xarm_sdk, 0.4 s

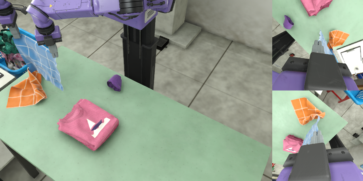R 492 -287 1113, -2 0 -100, -74 -67 1, 3. L 489 -44 1114, -1 1 -100, 75 -66 -1, 1. Base. Camera 984 705 1835, -54 -36 -76, -55 84 0
right.set_servo_cartesian([491.8, -287.3, 1112.9, 179.2, 0.7, -47.6])
right.set_gripper_position(23)
left.set_servo_cartesian([489.0, -44.0, 1113.5, -179.3, 0.2, 48.5])
left.set_gripper_position(10)
base.move(0.0, 0.0, 0.0)

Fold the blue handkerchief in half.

right.set_servo_cartesian([491.0, -291.5, 1090.5, 182.2, -0.2, -47.7])
right.set_gripper_position(50)
left.set_servo_cartesian([488.9, -43.6, 1090.3, -181.4, 1.3, 48.6])
left.set_gripper_position(0)
